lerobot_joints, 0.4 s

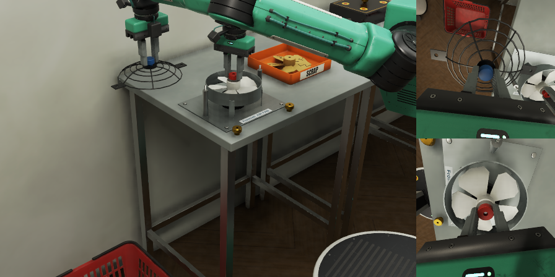R joints 109 -12 -111 69 -63 74 159, 560 194 104, 0 0 -100, 100 10 0, 28. L joints -59 139 50 70 119 -82 6, 701 401 187, -1 0 -100, -22 -97 1, 27. Torso joints 590. Base. Camera -287 1439 789, 52 -68 -52, -80 -60 0
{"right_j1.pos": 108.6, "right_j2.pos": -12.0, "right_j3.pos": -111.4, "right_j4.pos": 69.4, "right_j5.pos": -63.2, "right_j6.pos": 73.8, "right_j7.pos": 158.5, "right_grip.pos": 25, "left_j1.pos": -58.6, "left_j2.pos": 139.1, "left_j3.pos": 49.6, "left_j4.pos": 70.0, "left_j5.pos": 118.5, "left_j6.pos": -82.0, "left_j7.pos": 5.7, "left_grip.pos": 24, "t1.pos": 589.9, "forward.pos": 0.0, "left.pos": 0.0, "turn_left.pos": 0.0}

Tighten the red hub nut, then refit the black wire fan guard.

{"right_j1.pos": 109.0, "right_j2.pos": -12.3, "right_j3.pos": -112.1, "right_j4.pos": 69.1, "right_j5.pos": -62.3, "right_j6.pos": 73.7, "right_j7.pos": 164.6, "right_grip.pos": 39, "left_j1.pos": -58.5, "left_j2.pos": 139.0, "left_j3.pos": 49.6, "left_j4.pos": 70.1, "left_j5.pos": 118.5, "left_j6.pos": -82.0, "left_j7.pos": 5.7, "left_grip.pos": 0, "t1.pos": 589.9, "forward.pos": 0.0, "left.pos": 0.0, "turn_left.pos": 0.0}
